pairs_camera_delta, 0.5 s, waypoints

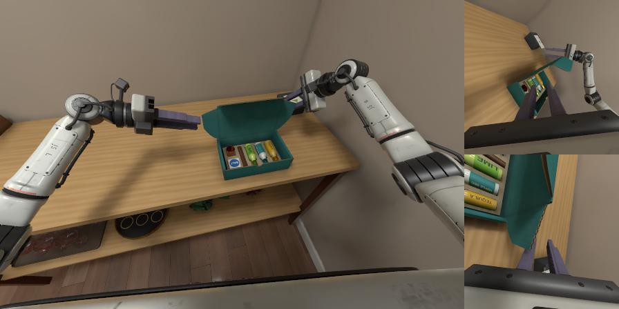R 219 -205 660, -42 7 91, -17 -99 0, 27. L -118 -100 493, 88 2 48, 46 -33 -82, 26. Base. Head -4 50. Camera 507, 0 -64 -77

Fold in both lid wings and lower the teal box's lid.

R: position x=+0 y=+0 z=-1 | L: position x=-30 y=-4 z=+42 rotation rx=+32.2 ry=-16.3 rz=+28.4 grip=-1 | base forward=+0 left=+0 turn_left=+0.0
